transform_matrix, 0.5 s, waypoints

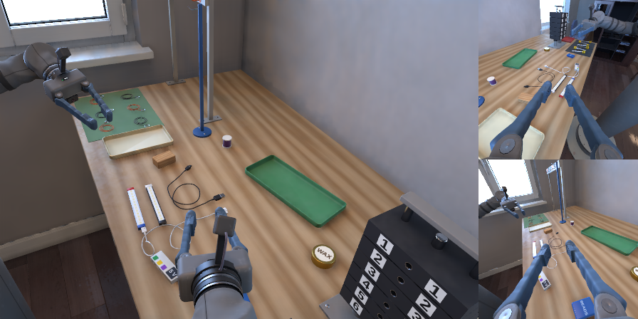R 420 -158 189, 31 92 -24, 95 -31 3, 34. L 322 295 172, 39 -85 -36, -92 -38 -9, 30. Camera 253 -548 643, 40 69 -60, 88 -47 5
right matrix: 0.047 0.950 0.309 0.420 0.241 -0.311 0.919 -0.158 0.969 0.032 -0.244 0.189; gripper: 0.034
left matrix: 0.058 -0.918 0.392 0.322 -0.367 -0.385 -0.847 0.295 0.928 -0.095 -0.359 0.172; gripper: 0.030

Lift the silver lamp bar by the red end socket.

right matrix: 0.030 0.998 0.051 0.340 0.454 -0.059 0.889 -0.012 0.890 -0.004 -0.455 0.140
left matrix: -0.038 -0.998 -0.041 0.350 -0.692 0.056 -0.719 0.176 0.721 0.001 -0.693 0.061
